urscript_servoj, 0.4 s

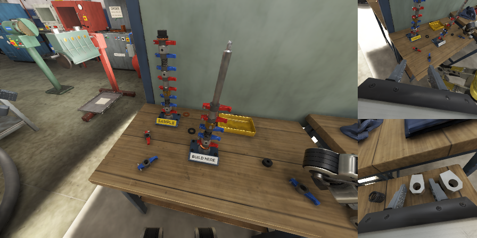R joints 102 85 -140 121 -138 101 150, 249 -529 18, -16 -75 -64, -98 21 0, 58. L joints 58 115 -46 111 148 -68 122, 337 372 304, 44 -63 -64, -82 -57 0, 56. Torso joints 305. Base. Head 0 42. Camera 124 0 445, 75 0 -66, 0 -100 0
servoj([1.7824, 1.4863, -2.4401, 2.1135, -2.4161, 1.7544, 2.6099]) # right
rq_move(120) # right
servoj([1.0058, 2.0103, -0.7973, 1.9446, 2.5916, -1.1935, 2.1359]) # left
rq_move(125) # left
set_torso([0.305])
set_base([0.000, 0.000, 0.0000])
set_head([0.0000, 0.7270])

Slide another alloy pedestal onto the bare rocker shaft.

servoj([1.7822, 1.4886, -2.4396, 2.1137, -2.4171, 1.7539, 2.6085]) # right
rq_move(213) # right
set_base([0.000, 0.000, 0.0001])
set_head([0.0000, 0.7248])
